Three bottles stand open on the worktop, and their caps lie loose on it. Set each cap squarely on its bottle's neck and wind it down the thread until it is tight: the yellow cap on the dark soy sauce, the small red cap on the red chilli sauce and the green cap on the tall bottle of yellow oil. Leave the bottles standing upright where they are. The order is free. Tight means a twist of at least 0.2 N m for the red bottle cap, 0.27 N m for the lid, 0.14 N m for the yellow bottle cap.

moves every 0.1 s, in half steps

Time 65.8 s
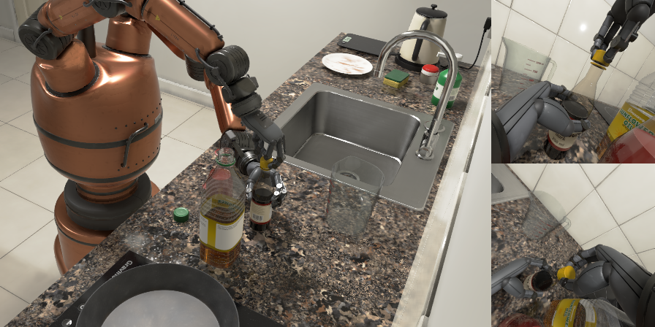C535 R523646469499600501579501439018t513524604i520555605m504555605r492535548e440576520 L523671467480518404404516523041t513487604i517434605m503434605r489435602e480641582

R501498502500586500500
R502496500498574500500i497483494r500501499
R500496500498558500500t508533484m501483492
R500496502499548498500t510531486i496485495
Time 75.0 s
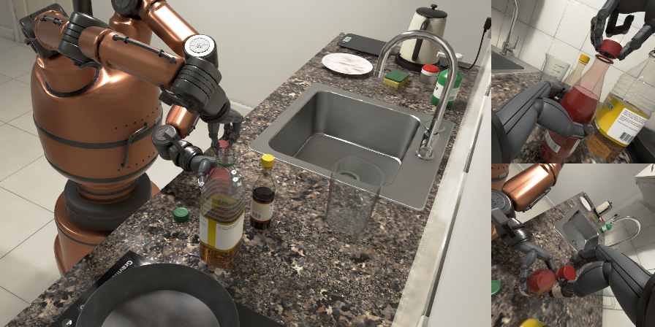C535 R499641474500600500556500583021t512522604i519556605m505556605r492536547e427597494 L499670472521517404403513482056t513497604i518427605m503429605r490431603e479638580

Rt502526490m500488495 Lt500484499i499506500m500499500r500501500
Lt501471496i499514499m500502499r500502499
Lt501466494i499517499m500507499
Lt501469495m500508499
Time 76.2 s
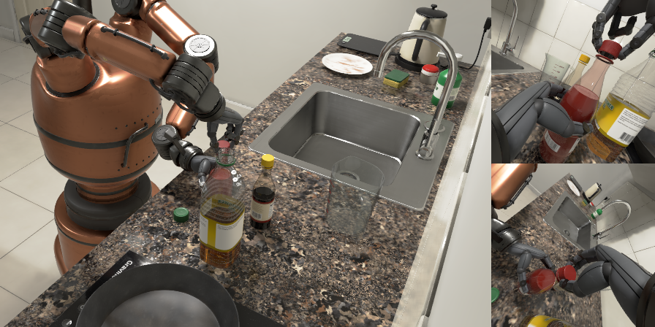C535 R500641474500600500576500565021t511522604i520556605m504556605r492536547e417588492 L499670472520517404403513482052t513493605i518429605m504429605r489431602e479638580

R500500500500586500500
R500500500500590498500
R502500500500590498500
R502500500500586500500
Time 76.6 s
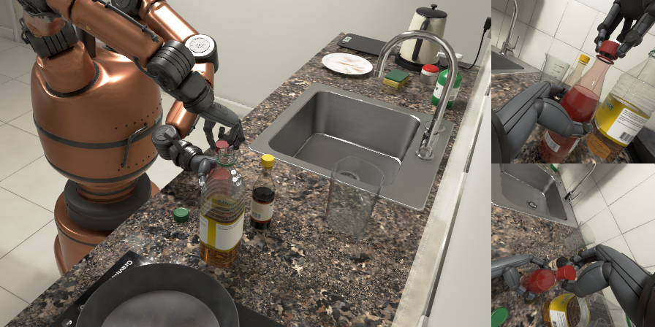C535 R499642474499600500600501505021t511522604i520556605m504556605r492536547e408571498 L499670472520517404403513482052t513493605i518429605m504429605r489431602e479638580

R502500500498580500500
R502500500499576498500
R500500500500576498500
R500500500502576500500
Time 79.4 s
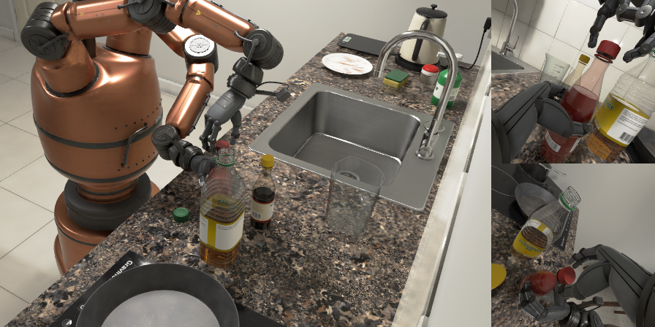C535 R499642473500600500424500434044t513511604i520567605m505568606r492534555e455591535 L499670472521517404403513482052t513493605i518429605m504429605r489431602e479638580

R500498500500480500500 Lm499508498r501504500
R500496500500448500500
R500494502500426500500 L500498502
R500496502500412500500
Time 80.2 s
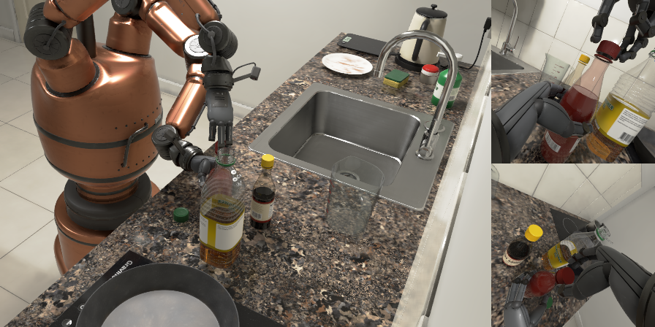C535 R499641474500600500519500402043t513511604i520567605m505568606r492534555e439563543 L499670473521517404403513482052t513493605i518429605m503429605r490431602e479638580

R499502498500404500500
R500500498500414500500
R500498498500422500500
R500498500500428500500
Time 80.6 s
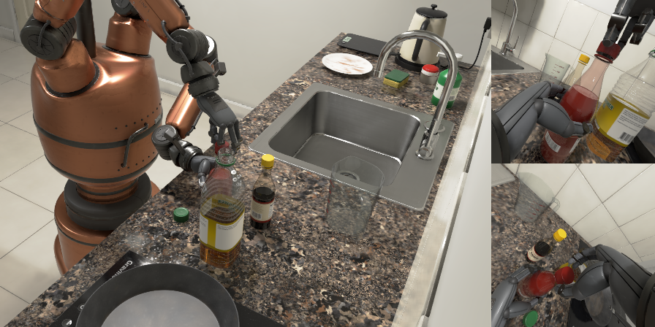C535 R499642474499600500575501434043t513511604i520567605m505568606r492534555e423557524 L499670472521517404403513482052t513493605i518429605m503429605r490431602e479638580

R499498498500430500500
R499500498500430500500
R497498497500448500500
R499498498502476500500
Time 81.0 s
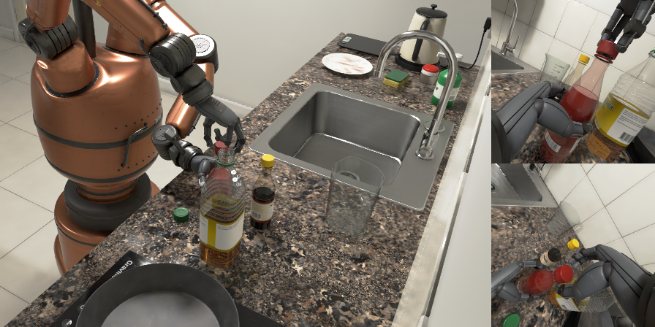C535 R499641473500600499597500475043t513511604i520567605m505568606r492534555e411563507 L499670472521517404403513482052t513493605i518429605m503429605r490431602e479638580

hold
hold
R498502501
R494502507
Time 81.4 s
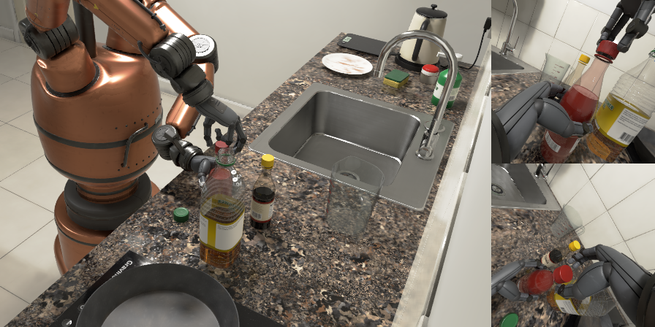C535 R499641473499600500597501478043t513511604i520567605m505568606r492534555e410564506 L499670472521517404403513482052t513493605i518429605m503429605r490431602e479638580

R491500510
R494500509
hold
R500500502
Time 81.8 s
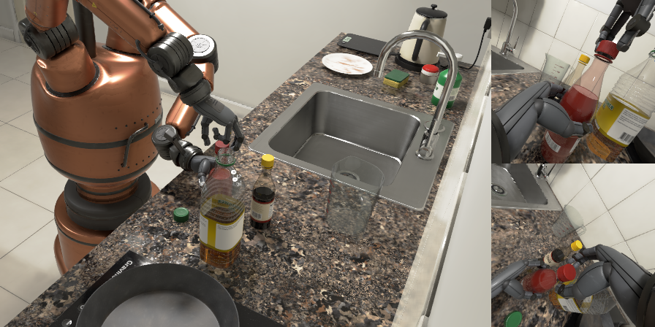C535 R498642475499600500597501478043t513511604i520567605m505568606r492534555e409563506 L499670472521517404403513482052t513493605i518429605m503429605r490431602e479638580

Rt500506500i500494500m500493499
Rt500512500i500488500m500487499
Rt500512500i500488500m500487500
Rt500502500i500498500m500498500
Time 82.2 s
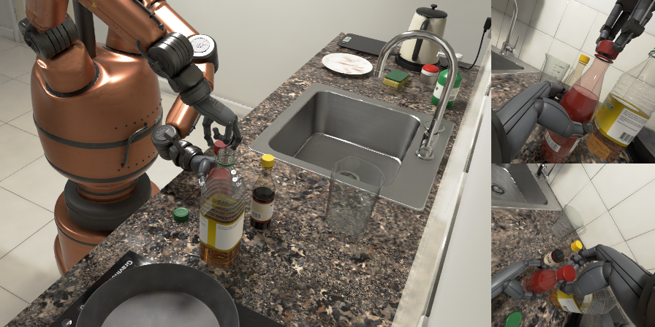C535 R498641475499600500597501478029t513518605i520560605m505560605r492534555e409563506 L499670472521517404403513482052t513493605i518429605m503429605r490430602e479638580

Rt500500499m500502499r500500499
Rt501507498i499499499m500499498r500500498
R500500500500504500500t501513496i499495498m500495497r500500497
R500500500500528500500t501509498i500496499m500496499
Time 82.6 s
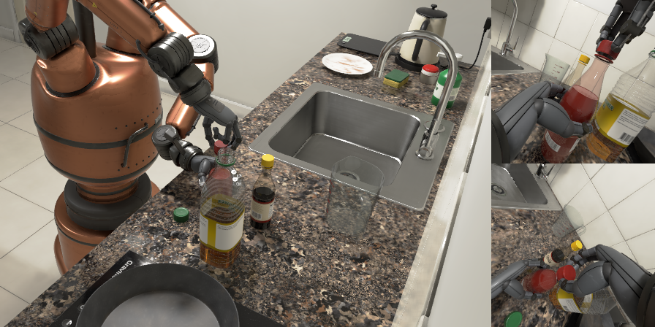C535 R498642475499600500597501477024t513522604i519559605m505560605r492534554e410563507 L500670472521517404403513482051t513493605i518429605m503429605r490430602e479638580

R500500500500552500500t501511497i500492498m500492498r500500498
R501500502500564498500r500500498
R502500500500568498500t501509498i499493499r500500498
R500498500500568500500i499495499m500494498r500500498
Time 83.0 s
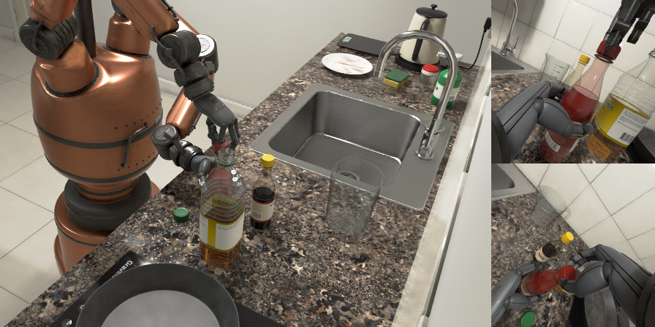C535 R498642475500600501579501438023t512523604i520557605m506559605r492534551e420557522 L500670473521517404403513482051t513493605i518429605m503429605r490430602e479638580

R500498498498564500500t502511497i499495499m499493498r500500498
R500498498498542500500t502513497i499494499m499492498r500500498
Rt502511497i499495499m500493498r500501498
Rt502509498i499496499m500495499
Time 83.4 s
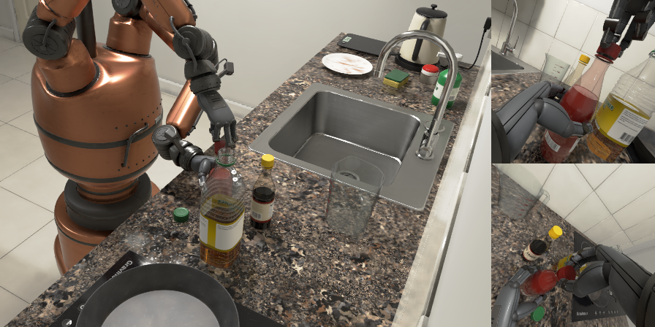C535 R499642475500600500556500417023t513522604i520557605m505559605r492534549e429557534 L500670473520517404403513482051t513493605i518429605m503429605r490430602e479638580

hold
Rr500501499
Rm500494498
R500496502
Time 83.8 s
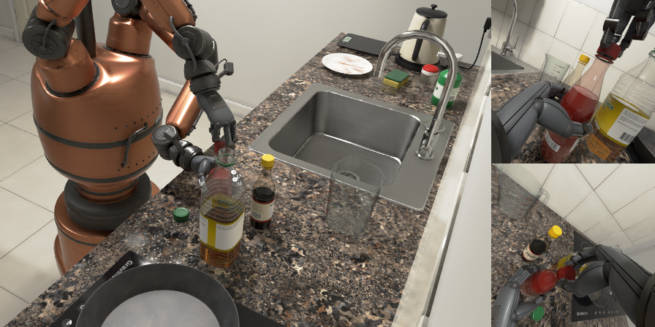C535 R498642475500600500556500417023t513522604i520558605m505559605r492535547e429557534 L500670472520517404403513482052t513493605i518429605m503429605r490430602e479638580

hold
hold
R500498500500538500500t501512497i499494499m500493498r499501500
R500498500500576500500t502521493i498489497m499489496
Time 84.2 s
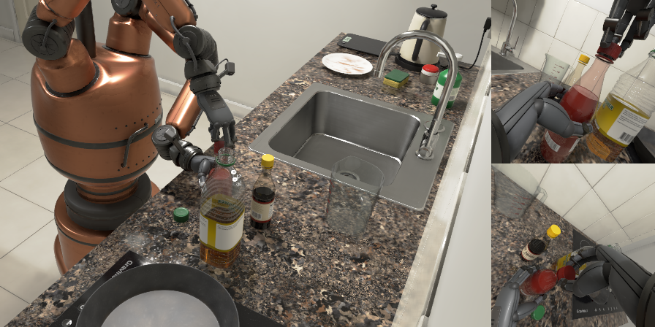C535 R498642474500600501547501412023t513522604i520558605m505559605r492536547e432558537 L499670472521517404403513482051t512493605i518429605m503429605r490430602e479638580

R503496505500590500500t503527489i498486496m499485494
R503496503498588500500t504526490i498487496m499486494
R500498498498574500500t506529487i498486495m500484493
R498498500500558500500t509532485i498485495m499482492 Lt504469493m501508499r499504500
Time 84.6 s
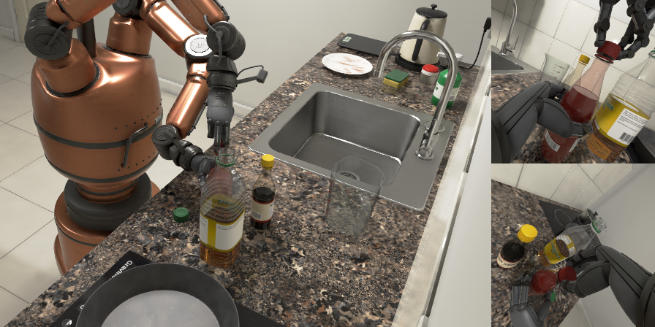C535 R499642474500600500493500400021t508523603i520556605m505559605r491536547e446569547 L500670473520517404403513482052t512493605i518429605m503429605r490430602e479638580

R498496501500550500500t512535482i498484494m499480491
R498496501500544500500
R498496500500528500500t514535482
Rt515535482m499479490
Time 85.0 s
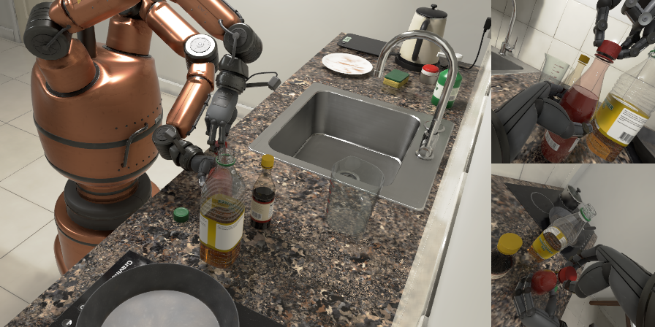C535 R499642474500600499459499409019t505524603i521554604m505559605r491536547e450576546 L500670472520517404402513482052t513493604i518429605m504429605r489430603e479638580

R498496501t516534483
Rt517533483i496487495m499480491
Rt517532484m500481491
hold
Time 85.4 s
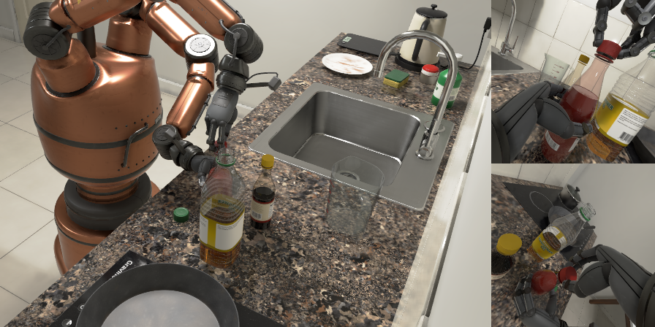C535 R499642474500600499459499409020t507524603i520555604m504559605r491536547e450576546 L500670472520517403402513482052t513493604i518429605m504429605r489430603e479638580

R496496499
R496494499t516533483
hold
Rt517534482
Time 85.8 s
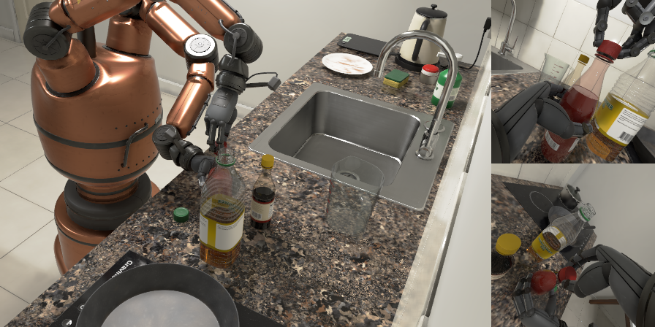C535 R499642474500600500459500409021t508524603i520555604m506559605r491536547e450576546 L499670472520517403402513483052t513493604i518429605m504429605r489430603e479638580

hold
hold
R498494501500486500500t509519494i499492498m499490496 Lt505469494m499508499
R498494501500470500500t499500500i500499500m500499500 Lt504476497i499512499m499506499r500504500
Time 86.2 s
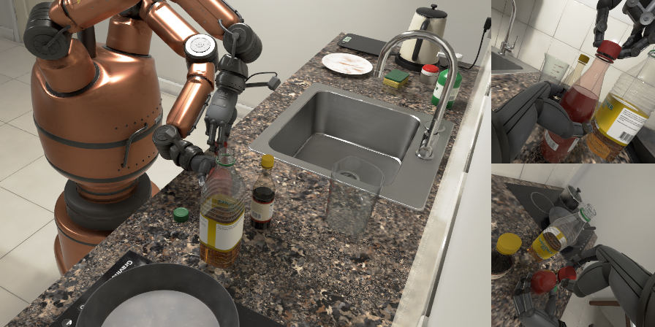C535 R499642474500600500463500407021t510524604i520556605m506559605r491536547e450575546 L500670472520517403402513483052t513493604i518429605m504429605r489430603e479638580

R498494501500470500500t498498500i500502500m500502500 Lt501492500i500504500m500502500r500501500
R498494501500478500500t499496500i499504500m500504500 Lt499501500i500499500m501499500r500499500
R500492500500488500500t501489500i500511500m500511500r500499502 Lt499502500i500497500m501496500r500496500
R500490500500494500500t503487500i500513500r500498505 Lt500504499i500495500m500495500r500494500
